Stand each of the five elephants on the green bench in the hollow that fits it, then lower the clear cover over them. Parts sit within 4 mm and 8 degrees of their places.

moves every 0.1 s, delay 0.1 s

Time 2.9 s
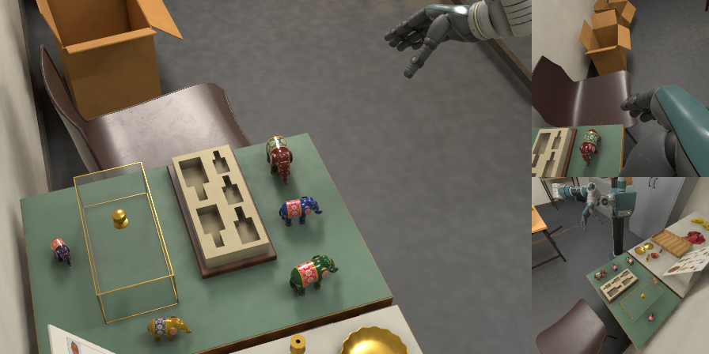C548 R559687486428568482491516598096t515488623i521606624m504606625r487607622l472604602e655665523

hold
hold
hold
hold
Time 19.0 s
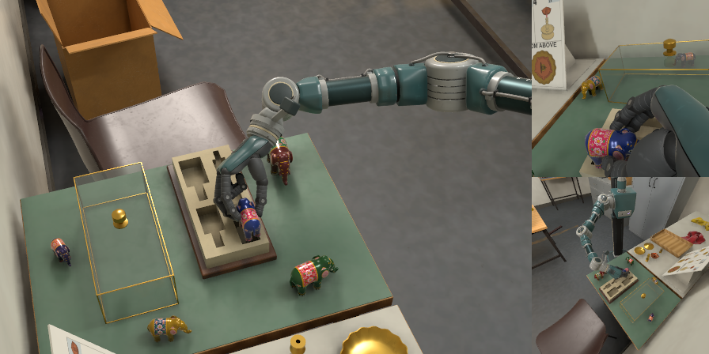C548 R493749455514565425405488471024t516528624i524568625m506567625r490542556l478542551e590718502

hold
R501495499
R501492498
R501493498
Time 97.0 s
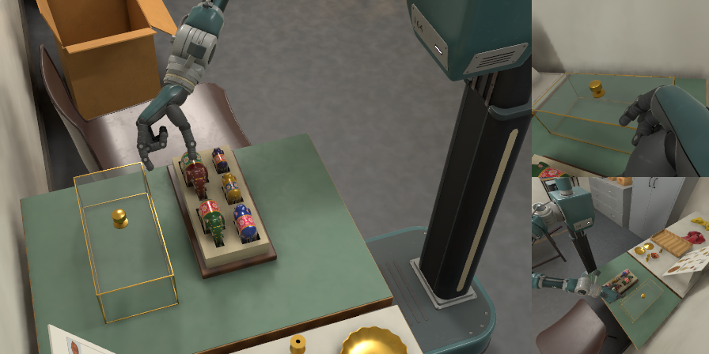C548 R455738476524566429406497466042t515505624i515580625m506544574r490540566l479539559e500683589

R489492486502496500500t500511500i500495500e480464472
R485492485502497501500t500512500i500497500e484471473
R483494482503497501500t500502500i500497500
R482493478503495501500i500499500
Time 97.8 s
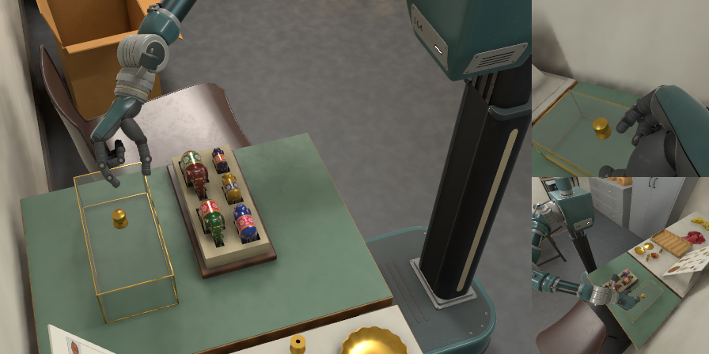C548 R438733460533571438412500452022t515519624i516570625m506543573r490541566l479539559e491682566

R483498480502495501500m500500501
R491499489501498501500r500500501
hold
hold
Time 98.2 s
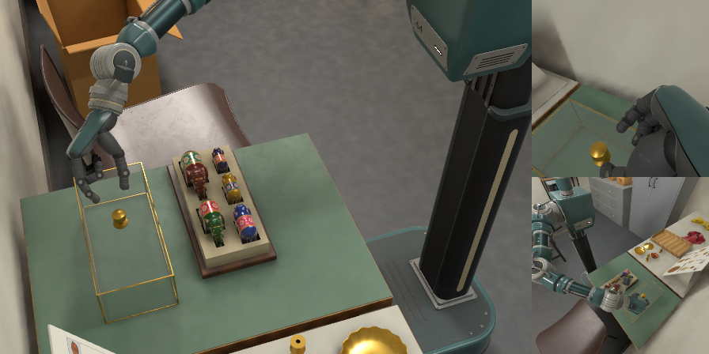C548 R433733455536573442415500448024t515520624i515574625m506543574r490540566l479539560e490685557

hold
R505506492
R508513485
R510517484
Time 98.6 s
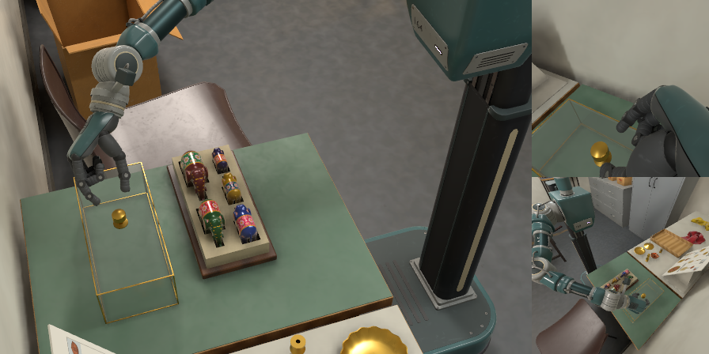C548 R434735452536573442414500448024t515520624i515574625m506543574r490540566l479539560e490686555

R508516488501501501500
R506516492
R504514496
R503508498
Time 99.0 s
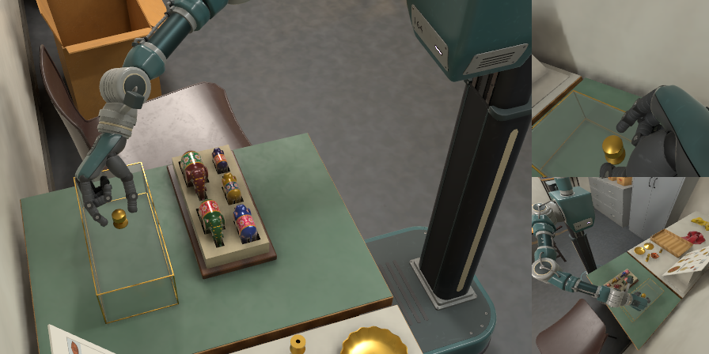C548 R436743448535574442414500449024t515520624i515574625m506543574r490540566l479539560e490690551

hold
hold
Rt500503500i500498500
Rt500509500i500492500
Rt500512500i500489500
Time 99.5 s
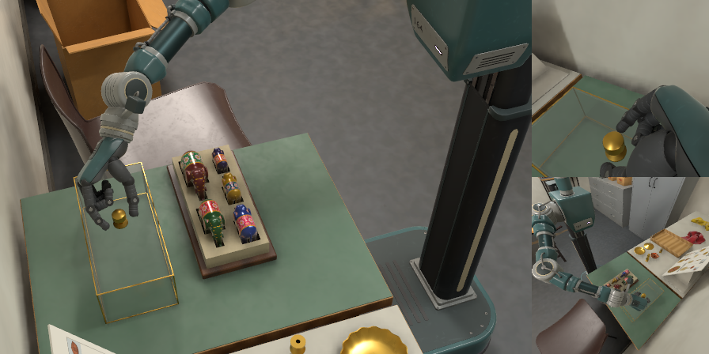C548 R436743448535574442414500449019t515523624i515572625m506543574r490540566l479539560e491690551

Rt500511500i500488500
Rt500501500i500498500
Rt501505498i501495498m500500498r500500499l500500498
R501500499t501512496i501490496m500500497r500500497
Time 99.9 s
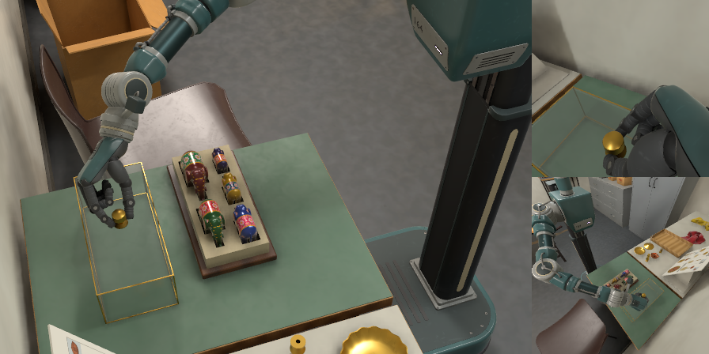C548 R436743448535574442414500449009t515530624i516563625m506544574r490540566l479539560e491690551

Rt502516495i502486495m500500497l501500497
Ri502488496m500500497r500500497
Rt501514496i502487496m500500497r500500497l501501497
Rm500500497r500500497
Rm500500497r500500497l500500498
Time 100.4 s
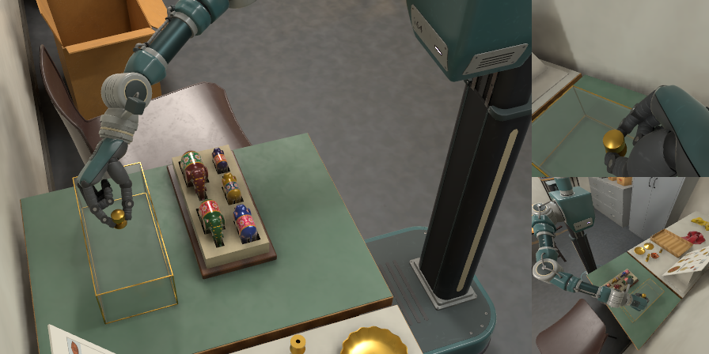C548 R436744448535574442414500449004t515533623i516561624m506544570r490540562l479540556e491690551

Rt501514496i502486496m500500497r500500497l500500498
hold
Rm500500497r500501497l500501498
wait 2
R502497500t502515495m500501498r499501499l500501499
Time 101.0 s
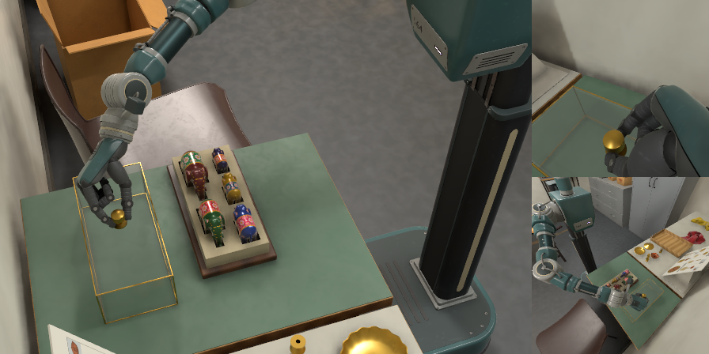C548 R436744448535574442414500449004t515533624i516561625m506544564r490541557l479541552e491690551

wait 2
Rt502512497i502488496r500502499
Rt501506498i501493498l500500499
R502498499t502505499i501495499r500501500
R502495499
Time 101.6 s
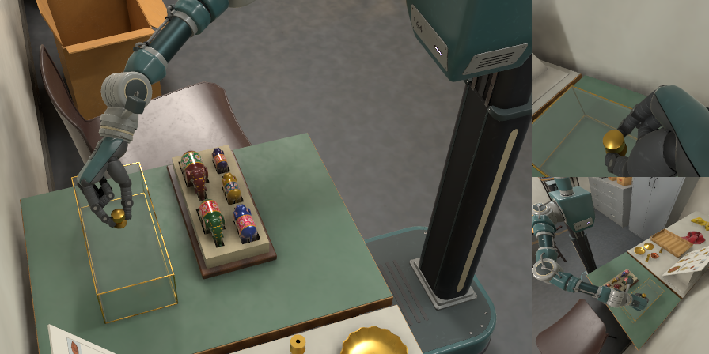C548 R436743448535574442414500449006t514532624i515561625m506545563r490543556l478542551e491690551

R502490500l501500501
R503484501i501494498e497489503
R506479503e497484509
R512474506499500500500t502508498i501492497e497482516
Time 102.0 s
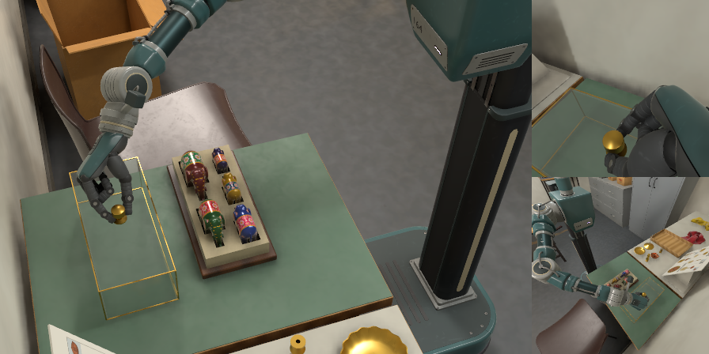C548 R437738448534574442414500449006t515532624i516562625m506545563r490543556l478542551e489685554

R518473511t502510497i501491497e497480521
R523472514t502512497i501490497e499475526
R528471516499500499500t503513496i502489496e501474528
R531471517t502514495i502487495l500500499e503475528
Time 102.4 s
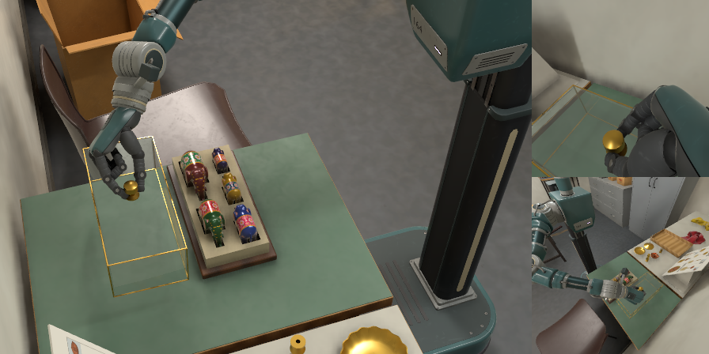C548 R446726454535573441414500449005t515533624i516561625m506545563r490543556l478542551e489674565

R534474518499499499500t503514495i503486495e506475530
R536479519499499499500t502515495e507478530
R537483521499499499500i502487496e510480529
R537487520499499499500e511485528
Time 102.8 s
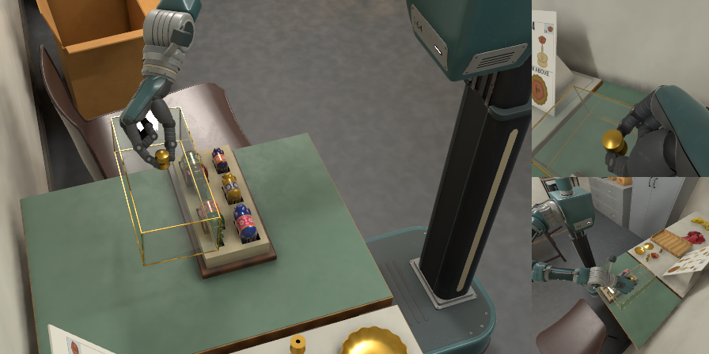C548 R461717462536571440414500449004t514534623i516560624m506545563r490543556l478542551e493663578

R535490518499500499500
R531492515499500499500t504514496
R526494513
R521495510499499499500
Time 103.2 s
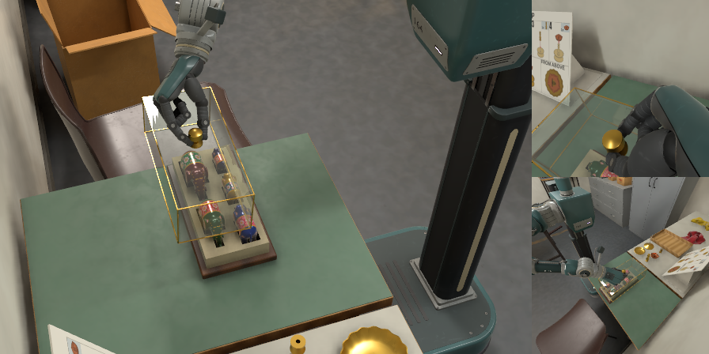C548 R474714469536570439414500449004t514534624i516560624m506545563r490543556l478542551e498661588

R517495507
R512497504
hold
hold
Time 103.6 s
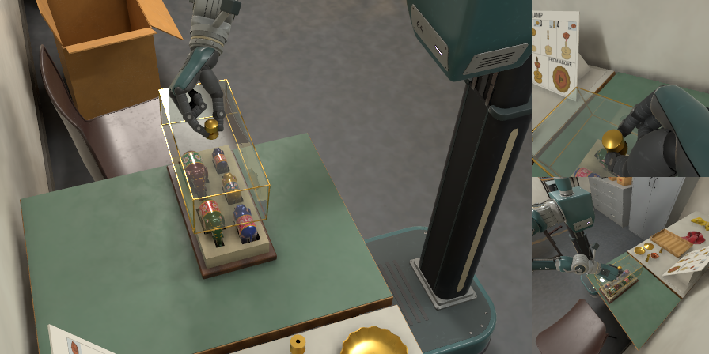C548 R478713471537569438414500448004t515534624i516560624m506545563r490543556l478542551e500662591

R502499499
hold
hold
hold
R502500499
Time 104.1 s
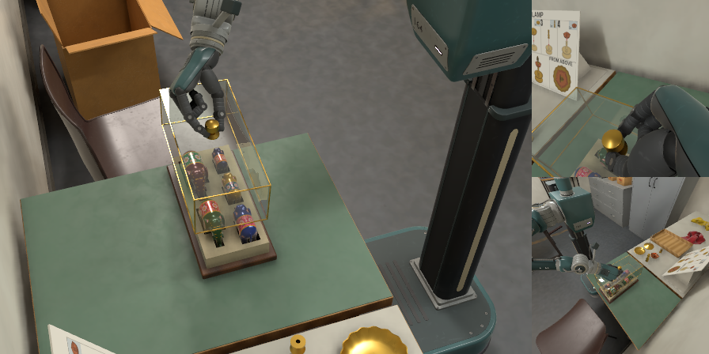C548 R478713471537569438415500448004t515534624i516560624m506545563r490543556l478542551e500662591

hold
hold
hold
R508503499500499502500
R514507498501499504500
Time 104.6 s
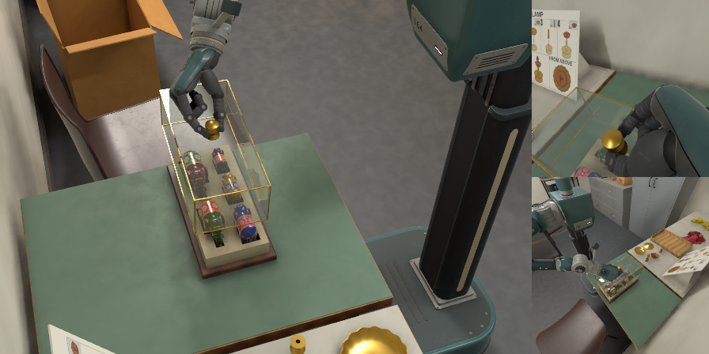C548 R478714471537569438415500448004t515534624i516560624m506545563r490543556l478542551e500663591

R514513497501499505500
R510516497500499504500t504515495
R505519498
R503519499e500511499
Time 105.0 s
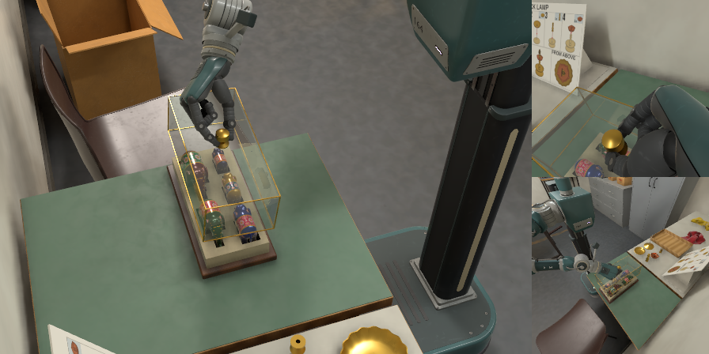C548 R483720470534572440416496447004t515534624i516560624m506545563r490543556l478542551e500670591

R502516500e500509498
R502512500e500506499
R502506500
hold
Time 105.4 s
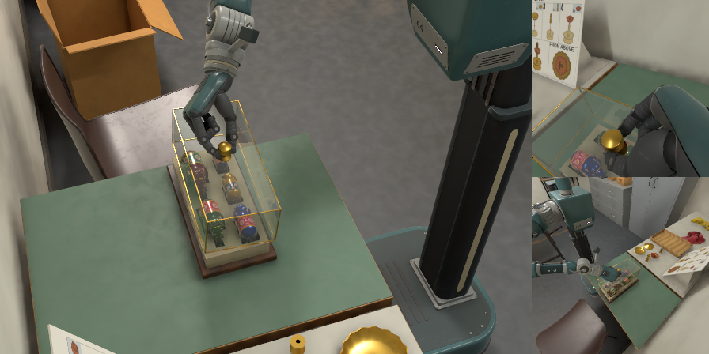C548 R483727470534572440416496447004t515534624i516560624m506545563r490543556l478542551e500673591

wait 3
R501499499
hold
R501498499
hold
hold
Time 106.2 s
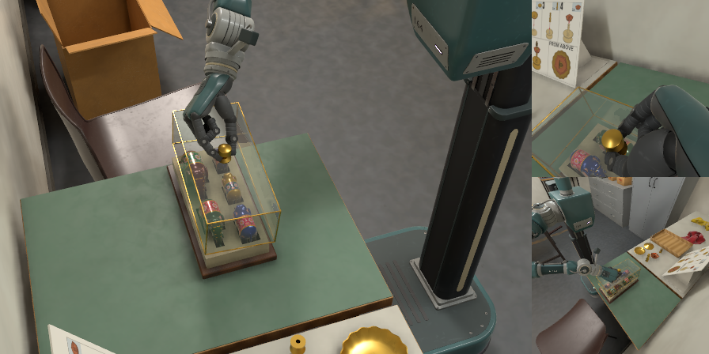C548 R483727470534572440416495447004t515534624i516560624m506545563r490543556l478542551e500673591

R501499500
R501500500
R501501500500499501500
R501501500500498502500
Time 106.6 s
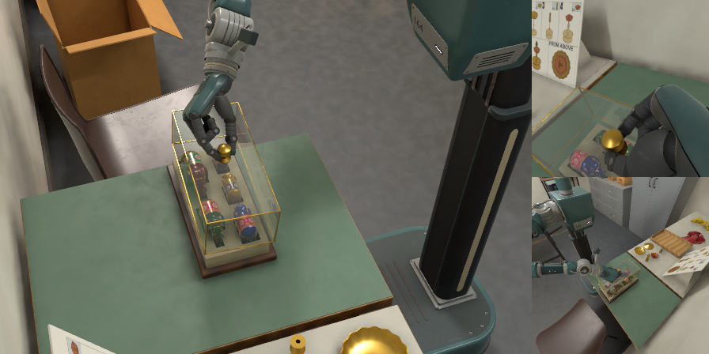C548 R483728470534572440416495446004t516534624i516560624m506545563r490543556l478542551e500673591

R501501500500498502500
R501502500
R502503499
R502503499
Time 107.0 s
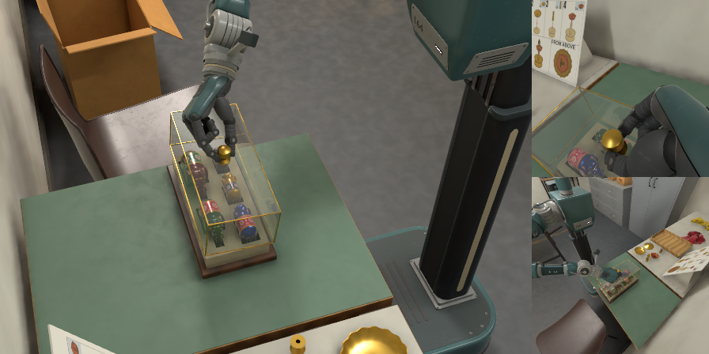C548 R482729471534573441417494445004t516534624i516560624m506545563r490543556l478542551e499673590

R502502500
R501502500
R500502500
R499502500
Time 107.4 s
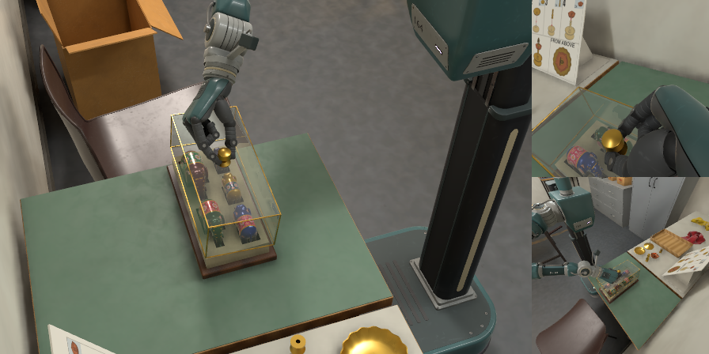C548 R482731471534573440417494445004t516534624i516560624m506545563r490543556l478542551e499674590

R499502501
R499502501
R499501501
R499502501500500500500
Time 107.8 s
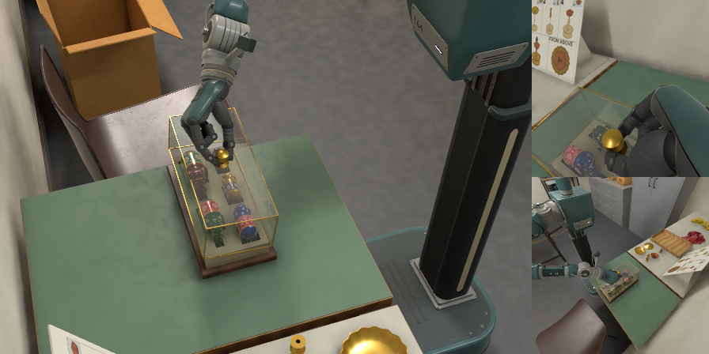C548 R481732471534573441417494445004t516534624i516560624m506545563r490543556l478542551e499674590

R498502500500500498500
R498502500500500496500
R498502500500500496500
R498503500499500496500
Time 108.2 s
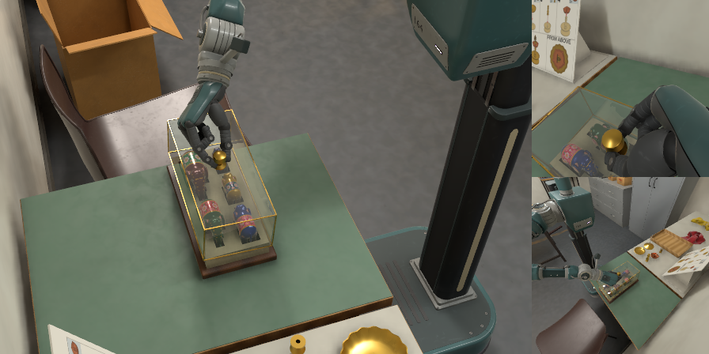C548 R480733472538571440417498445004t515534624i516560624m506545563r490543556l478542551e498671589

R498503500499500496500
R497503500500500496500
R498502500500500497500
R498503500500500498500
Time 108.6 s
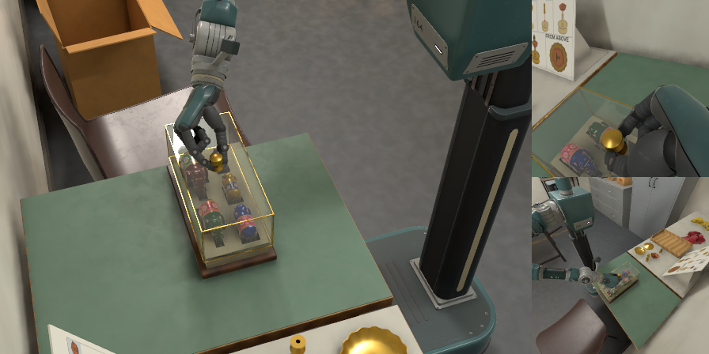C548 R478735472542568439417502445004t515534624i516560624m506545563r490543556l478542551e496665585

R501504500
R502504499
R502505500
R502505500
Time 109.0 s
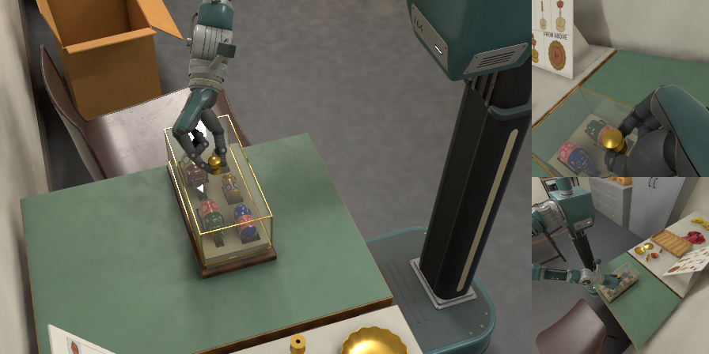C548 R478737472542567439417503445004t515534624i516560624m506545563r490543556l478542551e495665583

R503504499
R503505499
R502505499
R502504499
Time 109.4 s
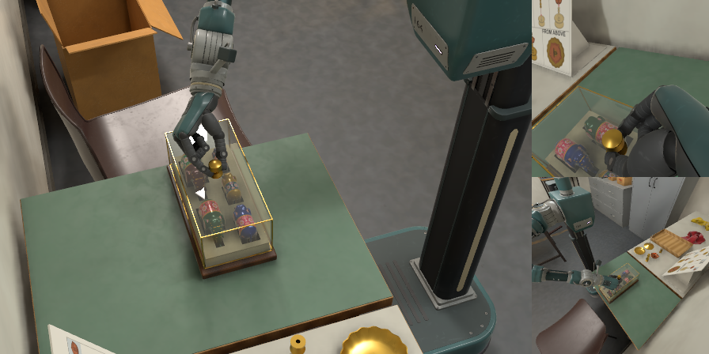C548 R478740472542567439417502445004t515534624i516560624m506545563r490543556l478542551e495668584

R503504499
R503505499500501500500
R502499500t501515495
hold
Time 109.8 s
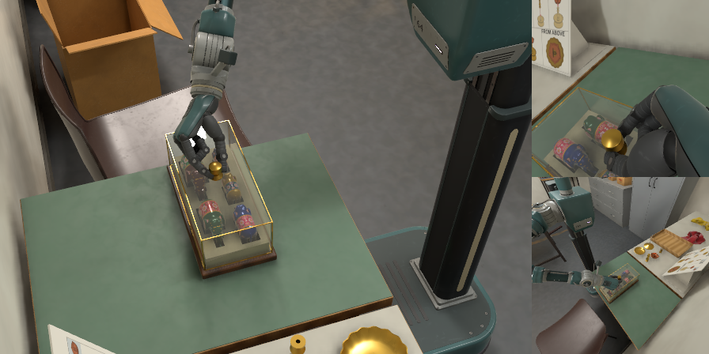C548 R478740472542567439416502445003t516534624i516560625m506545563r490543556l478542551e496670584

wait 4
Rt501509498i501492498
Rt500501500i500499500
R502499499t500499500i500501500
R503499499t500499500i500501500
Rt500498500i500502500
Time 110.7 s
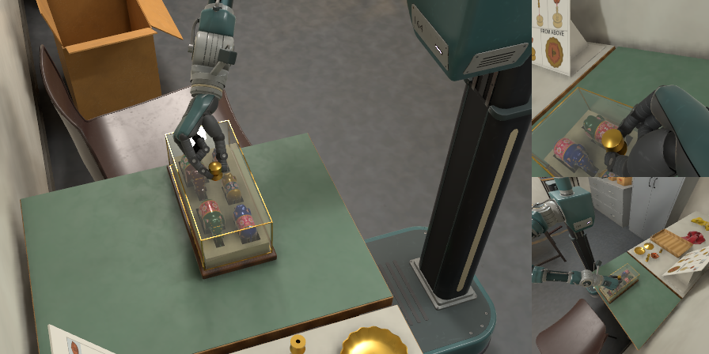C548 R478740472542567439416503445006t515533624i515562625m506545563r490543556l478542551e496670585

R502498499t500498500i500502500
Rt500491500i500508500m500499503r500499502l500499502
R502498499t500488500i500513500m500500504r500498504l500499503
Ri500512500m500499507r500498507l501498506
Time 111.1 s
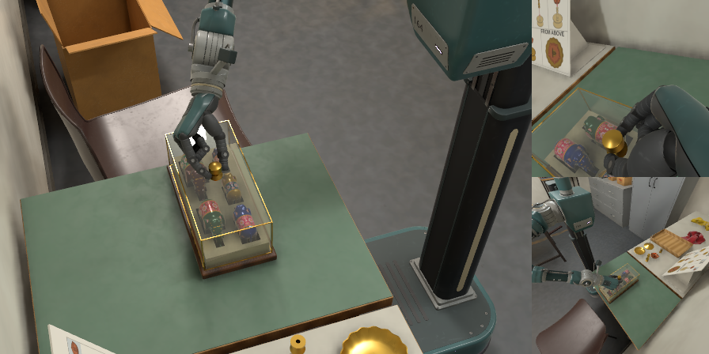C548 R478739472542567439416502445014t515527624i515568625m506544564r490542557l478541552e496670585

R502499499i500505500m500499507l500499504
R502499499i500499500m500500506l500500502
Rm500500504r500500502l500500502
Rr500500502
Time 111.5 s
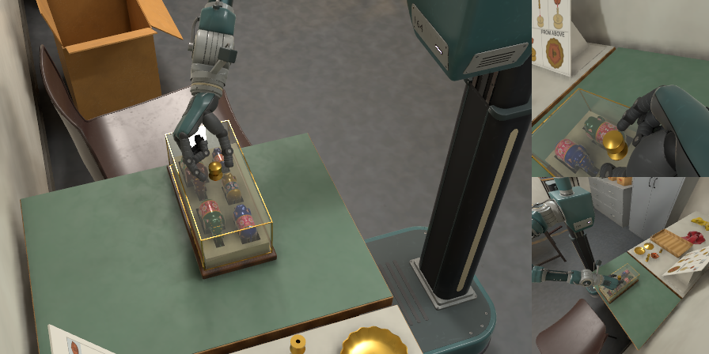C548 R478739472542567439416503445025t515519624i515575625m506544572r490541563l478540556e496669585

hold
R502498499r500500501l501500501
R501491499r500499501l501500501
R500483501
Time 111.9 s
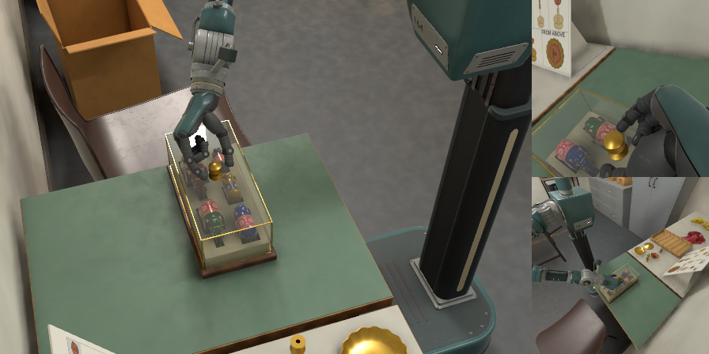C548 R478738472542567439416503445025t515519624i515575625m506543574r490541566l479540558e496668585

R497475506l500499501
R492471513e500430481
R488471518e505432483
R487475520e509456496
